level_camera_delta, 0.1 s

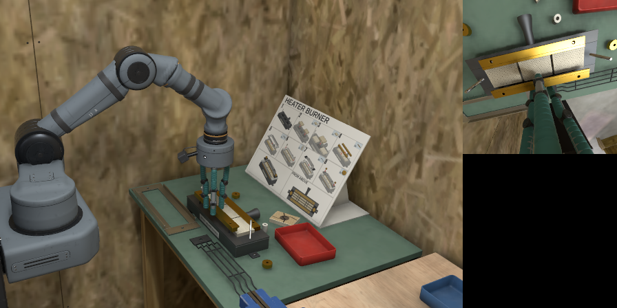R -25 748 1338, -1 100 0, 86 0 -51, 33. Base. Camera 826, 1 40 92, 100 -3 0

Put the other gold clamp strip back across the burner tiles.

R498504501500500500467
